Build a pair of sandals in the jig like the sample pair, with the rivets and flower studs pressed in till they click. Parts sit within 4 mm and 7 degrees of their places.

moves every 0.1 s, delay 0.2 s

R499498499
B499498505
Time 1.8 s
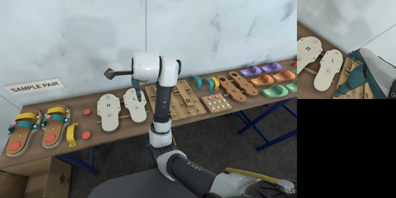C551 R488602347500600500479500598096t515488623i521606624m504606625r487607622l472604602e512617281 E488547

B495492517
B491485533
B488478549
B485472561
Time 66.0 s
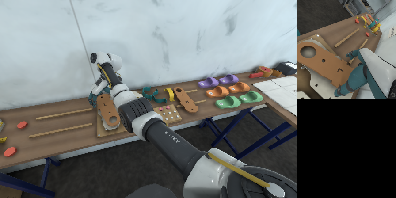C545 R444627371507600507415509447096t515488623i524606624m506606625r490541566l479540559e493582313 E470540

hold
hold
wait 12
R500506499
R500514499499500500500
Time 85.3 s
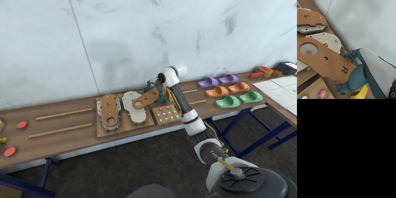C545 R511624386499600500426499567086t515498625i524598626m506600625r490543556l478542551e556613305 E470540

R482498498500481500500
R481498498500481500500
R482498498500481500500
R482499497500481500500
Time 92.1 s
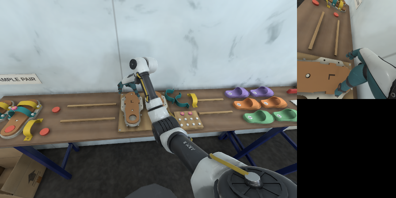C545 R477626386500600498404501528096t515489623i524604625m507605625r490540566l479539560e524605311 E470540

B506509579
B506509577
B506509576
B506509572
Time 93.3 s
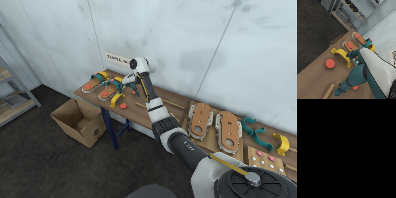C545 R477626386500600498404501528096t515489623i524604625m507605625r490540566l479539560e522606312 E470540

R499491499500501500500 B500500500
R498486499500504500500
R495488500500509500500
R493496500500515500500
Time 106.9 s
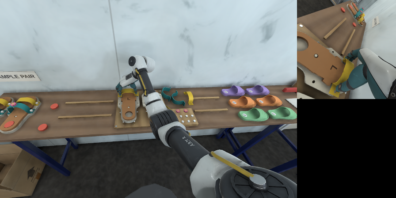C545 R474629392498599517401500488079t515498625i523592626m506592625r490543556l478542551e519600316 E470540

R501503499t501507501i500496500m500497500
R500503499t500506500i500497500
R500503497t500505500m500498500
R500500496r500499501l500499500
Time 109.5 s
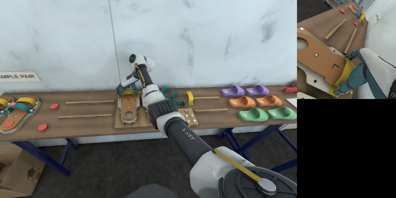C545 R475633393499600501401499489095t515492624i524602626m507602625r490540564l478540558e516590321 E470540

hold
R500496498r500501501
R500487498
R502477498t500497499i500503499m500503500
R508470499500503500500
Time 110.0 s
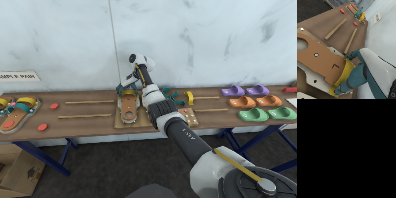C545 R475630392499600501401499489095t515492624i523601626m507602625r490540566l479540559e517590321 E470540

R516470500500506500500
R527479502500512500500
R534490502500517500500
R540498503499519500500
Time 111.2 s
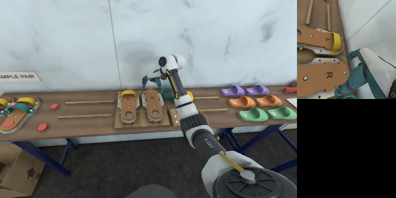C545 R516623397500600501414499552096t515489623i523603625m507605625r490540566l479540559e553604314 E470540

R542502504500519500500
R542502504500519500500
R542502503500519500500
R542502503500519499500
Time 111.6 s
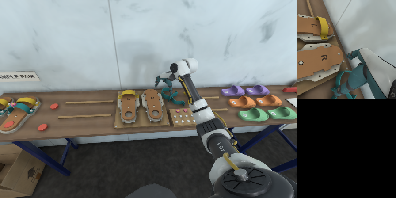C545 R535625399499600501435499576096t515489623i523603625m507605625r490540566l479540559e568603309 E470540

R543502504500520499500
R542502504500520500500
R542502503500519500500
R542502503500519500500
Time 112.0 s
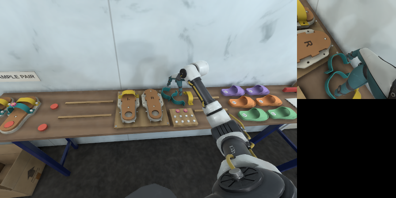C545 R553626401500600500459499591096t515489623i523603625m507605625r490540566l479540559e580600304 E470540

R542502503500519500500
R539504503500519499500
R535506503500517499500
R522510501500510500500
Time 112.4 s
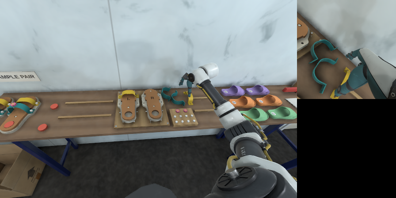C545 R568628403500600500482500598096t515489623i523603625m507605625r490540566l479540559e588595301 E470540

R510513500500504500500
R502509499
hold
hold
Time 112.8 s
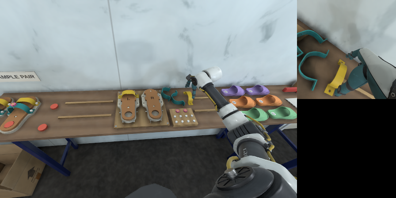C545 R574633403500600500491500600096t515489623i523603625m507605625r490540566l479540559e588596300 E470540

hold
hold
R499507497
R499516496
R499521496
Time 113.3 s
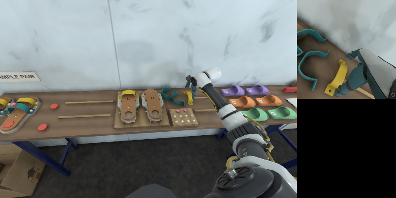C545 R574635403500600500491500600096t515489623i523603625m507605625r490540566l479540559e588596300 E470540

R500517498
R500510498
hold
hold
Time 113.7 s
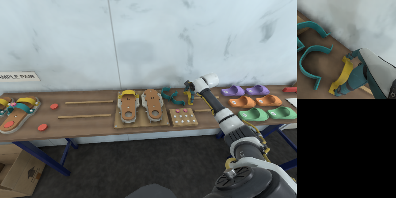C545 R574642403500600500491500600096t515489623i523603625m507605625r490540566l479540559e586600298 E470540

R499497499t500509501i500496500m500493500
Rt500516501i500490500m500487500
Rm500487501
Rt500511500m500487500
Rt501503501i500505500m499500500
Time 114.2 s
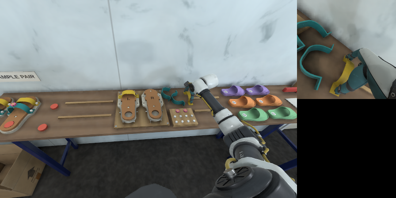C545 R574642403500600500491500600081t515499624i523595627m507596625r490540566l479540559e586600298 E470540

Rt500508501i500502501m500497500r500500498l500500499
Rt500515501i500498502m500495500r500500497l501500497
Rm500492500
Rt500514501i500495501m500490500r500500497
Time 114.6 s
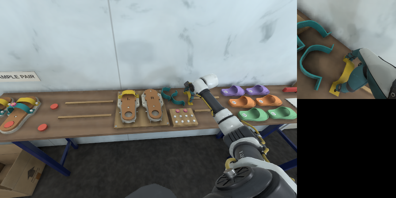C545 R574642403500600500491500600080t515502625i523597626m506596625r490540564l479540558e586600298 E470540

Rt500513500r500500497l500500498
Rl500500498
Rr500500497l500500498
Rr500500497l500501498
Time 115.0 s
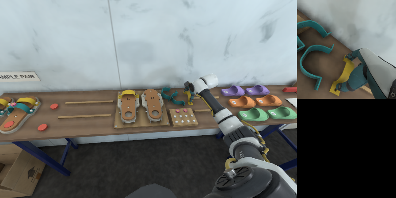C545 R574642403500600500491500600079t515502625i524596627m506595625r490540561l479540555e586600298 E470540

hold
R500492498r500501498l500501498
R500482498
R497474498501498500500
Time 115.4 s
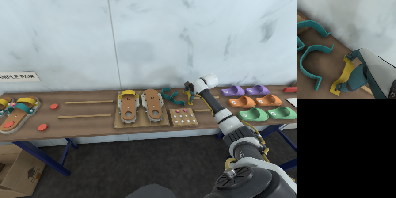C545 R574640403500600500491500600079t515502625i524596627m506595625r491541558l479541552e587599298 E470540

R492473498501494499500t499514500r499501499l500501499
R485478497501489499500
R478486496501484499500
R473492495502482499500r500501499
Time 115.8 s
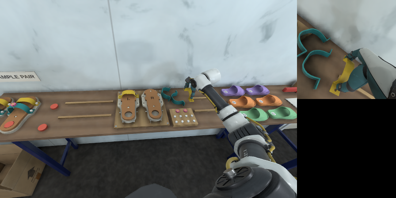C545 R571632403501600501483499599079t515502624i524596627m506595625r490542557l478542551e589595299 E470540

R472494495502481499500
R473494495502480499500
R473494495502481498500
R472494495502481498500
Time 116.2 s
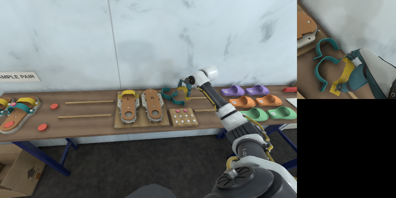C545 R560630401502600504457497590079t515502624i524596627m506595625r490542556l478542551e587596300 E470540

R472494495502480499500
R472494495502480499500
R473493496502481499500
R473494495502481499500
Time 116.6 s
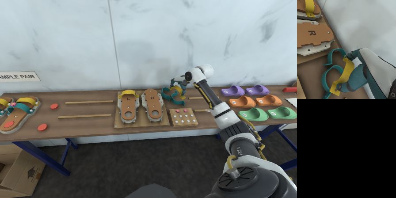C545 R549628400503600508433496574079t515502624i524596627m506595625r490542556l478542551e582599303 E470540

R473494495502480499500
R473494495501480498500
R473493495501481498500
R472494495502481499500
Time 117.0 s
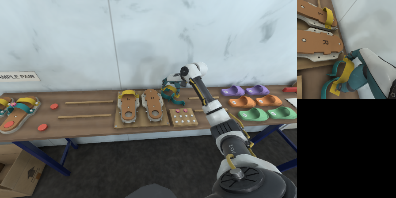C545 R536626398502599511413497550079t515502624i524596627m506595625r490542556l478542551e574601307 E470540

R473494495502481499500
R473494495502480499500
R474494495502481498500
R474494495502481498500
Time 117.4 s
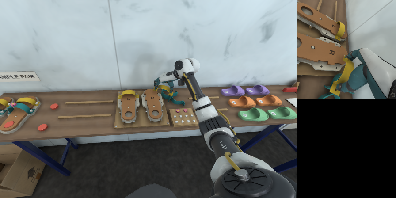C545 R525625397500599515403497523079t515502624i524596627m506595625r490542556l478542551e564601312 E470540

R473493496502481499500
R475496496501482499500
R478501496501483499500
R484507496501488499500
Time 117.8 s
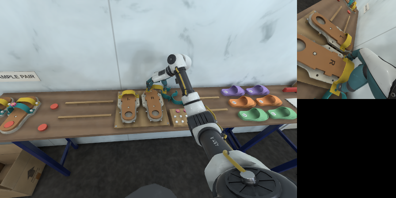C545 R515624396498599517400499496079t515502624i524596627m506595625r490542556l478542551e552600317 E470540

R492513497501495499500
R497512498t501514500i499497500r500501500
R500506498
hold
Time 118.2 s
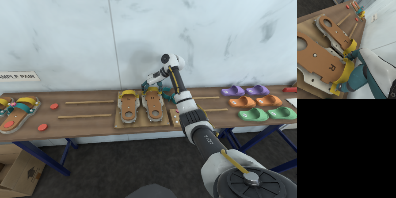C545 R511628395498598517401500489079t515502624i523596627m506596625r490542556l478542551e547600317 E470540

hold
hold
R501499498502499500500t499511501i500497501m501493500
R501500497504498500500t499509501i500498501m501494500
R501502497503498500500t499507501i500499501
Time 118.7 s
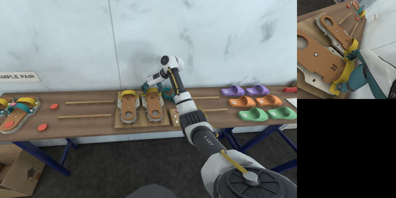C545 R511629395498598518401500489079t515502624i523597626m506596625r490543556l478542551e548601317 E470540

R500503498m500495500
R500503498t500506501
R500501497t500506500i500500499
R500499499496500500500r500499501l500499501
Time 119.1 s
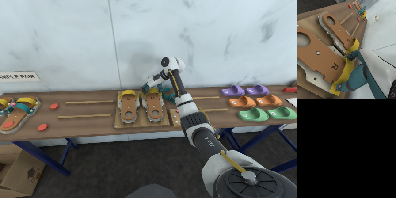C545 R512630395498598521401500487080t515502625i523597627m507596625r490543556l478542551e549602316 E470540

R500499501491500499500t500505500
R498499503488500499500
R498500502489500498500r500500501l501500501
R499501501493500499500
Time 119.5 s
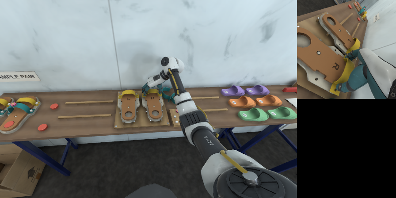C545 R512631395498599513401500487080t515501625i523598626m507596625r490542557l478541552e544598320 E470540

R500502499
R500501499
hold
hold
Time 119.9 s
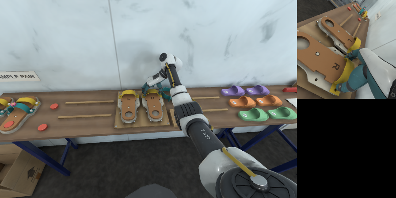C545 R512633396499600504401499487080t515501625i523598626m507596625r490542558l479541553e541594322 E470540

R500498498
hold
hold
Rt500502500m500498500
Rt499500500m500499500
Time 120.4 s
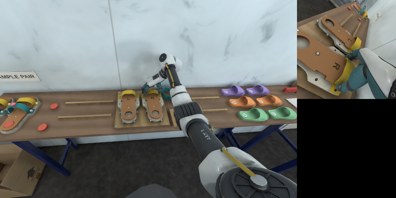C545 R512633396499600504401500487080t515501625i523598626m507596625r490542558l479541553e541594322 E470540

Rt500498500i500502500m500502500
Rt500496500i500505500m500504500
Rt500491500i500506499m500507500r500500502l500500502
Ri500502500m500505500l500499502
Rl501497503
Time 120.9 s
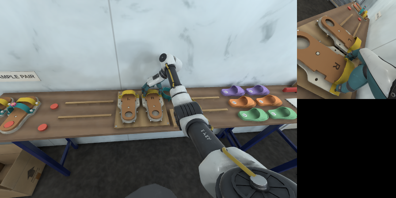C545 R512633396499600504401500487087t515498624i523601626m507599625r490542558l479541553e541594322 E470540

Rr500498504l500498503
Rm499500500l501499503
Rr500499504l500500502
Rl500500502
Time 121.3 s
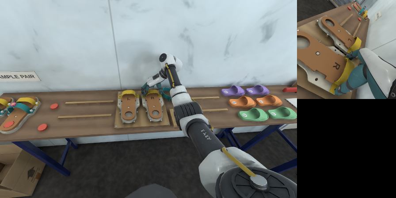C545 R512633396499600504401500487096t515491624i523602626m507603625r490541562l479539556e541594322 E470540

Rr500500502
Rr500500502
R499496498l500500501
R500486498
R500474498t500498500i500502499m500502500
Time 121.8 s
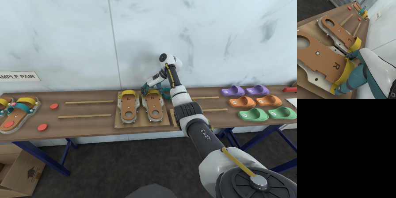C545 R512632396499600504401500487096t515491624i523602626m506603626r490540566l478539559e541594322 E470540

R503465499500501500500
R505465499501503499500
R510473499503509498500
R513484498505515497500
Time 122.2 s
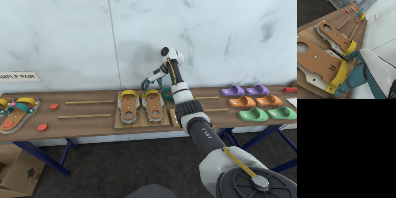C545 R513620396500600505401501490096t515489623i523600626m506604626r490540566l478539560e543591323 E470540

R516494497506518496500
R517499498506518496500
R518501499506518497500
R518501499506518497500
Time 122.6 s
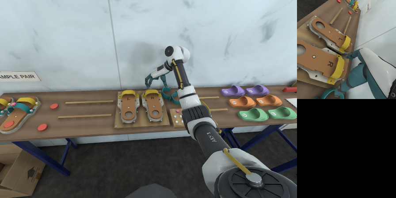C545 R519618396507599512401505512096t515489623i523600626m506604626r490540566l478539560e552598318 E470540

R518501499506518496500
R518501499506519496500
R518501499506518496500
R518501499506518496500
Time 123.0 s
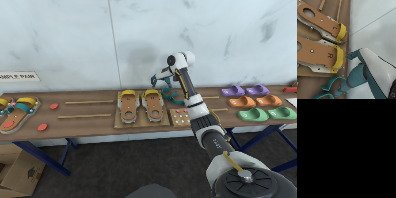C545 R527619397515597517408508538096t515489623i523600626m506604626r490540566l478539560e560603312 E470540

R518501499506518496500
R518501499506518496500
R518501500506518496500
R518501500506518496500
